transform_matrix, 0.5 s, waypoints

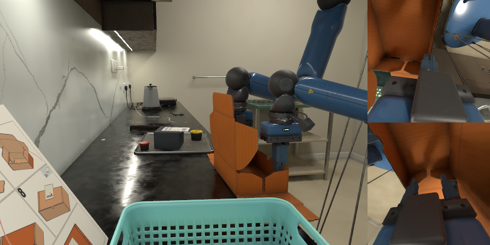R 497 -66 932, 0 -1 -100, 100 0 0, 60. L 427 94 919, 0 1 -100, -100 -1 0, 3. Base. Camera 763 712 1167, -12 -98 -18, -99 12 -1
right matrix: -0.001 1.000 0.000 0.497 1.000 0.001 -0.007 -0.066 -0.007 0.000 -1.000 0.932; gripper: 0.060
left matrix: 0.010 -1.000 -0.003 0.427 -1.000 -0.010 0.007 0.094 -0.007 0.003 -1.000 0.919; gripper: 0.003
base: 0.000 0.000 0.000

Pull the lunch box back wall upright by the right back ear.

right matrix: -0.005 1.000 0.003 0.499 1.000 0.005 -0.003 -0.060 -0.003 0.003 -1.000 0.921
left matrix: 0.256 -0.958 0.128 0.441 -0.958 -0.269 -0.101 0.090 0.131 -0.097 -0.987 0.975; gripper: 0.022
